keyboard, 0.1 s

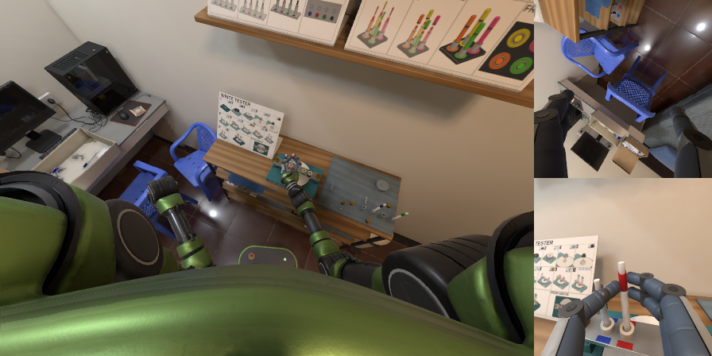R 134 798 507, 18 1 98, 98 -2 -18, 5, tips 0 -11 144, 12 12 146, -12 12 146. L -435 766 270, -35 82 45, -13 44 -89, 126, tips 0 75 145, 12 -74 147, -12 -74 147. Base. Camera 989, 0 90 44, 100 0 0

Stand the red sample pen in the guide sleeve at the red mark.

R> a1 f5 s1 x5
